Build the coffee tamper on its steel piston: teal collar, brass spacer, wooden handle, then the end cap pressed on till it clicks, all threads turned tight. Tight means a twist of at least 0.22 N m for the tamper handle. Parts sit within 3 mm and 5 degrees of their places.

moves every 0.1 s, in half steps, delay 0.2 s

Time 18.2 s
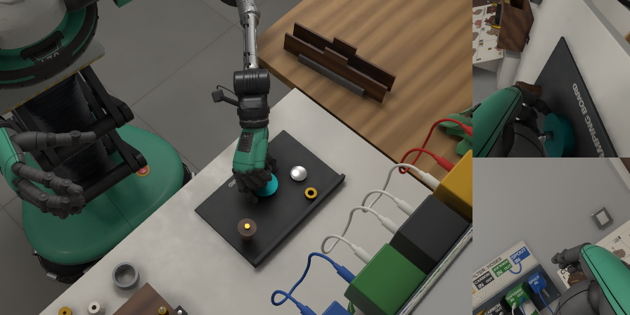C561 R446679345599511498502467406096t515488623i521606624m504606625r487607622l472604602e357757358 L515775385547584473553499585046t515495625i515411625m506457571r490459563l478461556e502743500

Lr500500502l500500502
hold
L502490500m500500501r500500502
L506470500500502500500l501500501
L526456494498508500500
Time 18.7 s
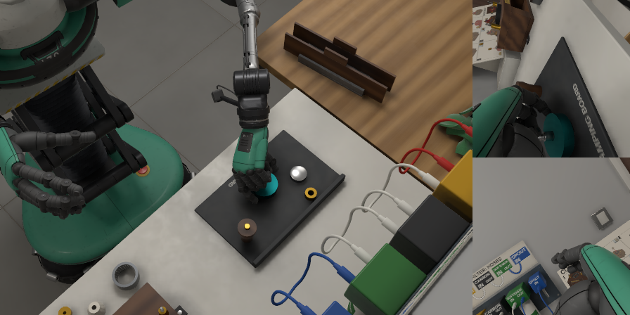C561 R446679345599511498502467406096t515488623i521606624m504606625r487607622l472604602e357757358 L515774385547584473553499585046t515495625i515411625m506457574r490459565l478461558e502743500

L559458488499516498500
L583466484497524497500
L589472483496526499500
L578478487496522499500
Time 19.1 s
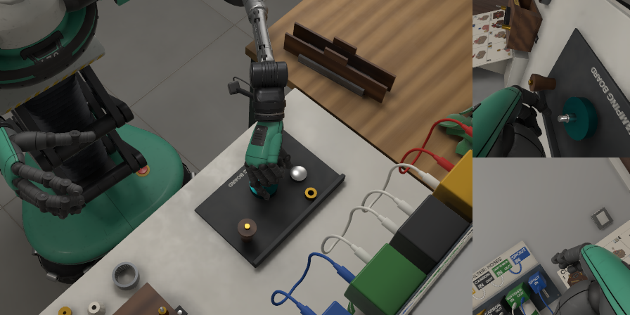C561 R446679345599511498502467406096t515488623i521606624m504606625r487607622l472604602e357757358 L526766382545583466562499579046t515495625i515411625m506457574r490459566l479461559e505741496

L558482490497518497500
L535488492497512497500
L515494498
hold
